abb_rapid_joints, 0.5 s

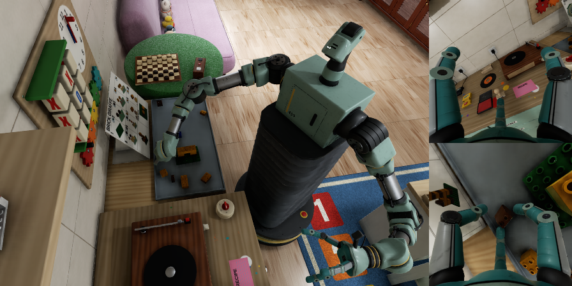R joints 75 32 -109 62 96 -97 -14, 571 -407 32, -5 -50 -86, 8 86 -50, 52, tips 0 -34 146, 30 17 147, -29 17 147. L joints -17 44 38 122 -91 55 -142, 449 379 348, 84 -53 -7, -53 -85 3, 142, tips 0 82 147, 71 -41 147, -71 -41 147. Torso joints 372. Base. Camera 802 335 1138, -36 -47 -80, -82 57 3
T_ROB_R: MoveAbsJ [74.8,32.0,-108.8,62.4,95.5,-96.8,-14.3], vmax, fine, tool0;
T_ROB_R: g_MoveTo 52.3;
T_ROB_R: Set_thumb [0.0,-34.4,146.4];
T_ROB_R: Set_index [30.0,17.3,146.6];
T_ROB_R: Set_middle [-29.0,16.7,146.8];
T_ROB_L: MoveAbsJ [-16.6,44.4,38.4,121.7,-91.0,54.6,-142.1], vmax, fine, tool0;
T_ROB_L: g_MoveTo 142.1;
T_ROB_L: Set_thumb [0.0,82.0,146.6];
T_ROB_L: Set_index [71.1,-41.0,146.5];
T_ROB_L: Set_middle [-71.1,-41.0,146.5];
Set_torso [372.2];
Set_base [0.0,0.0,0.0];

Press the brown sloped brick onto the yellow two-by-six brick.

T_ROB_R: MoveAbsJ [74.8,32.0,-108.9,62.4,95.5,-96.7,-14.3], vmax, fine, tool0;
T_ROB_R: g_MoveTo 26.3;
T_ROB_R: Set_thumb [0.0,-21.8,146.4];
T_ROB_R: Set_index [19.0,11.0,146.6];
T_ROB_R: Set_middle [-17.4,10.4,146.9];
Set_base [0.1,-0.1,0.0];
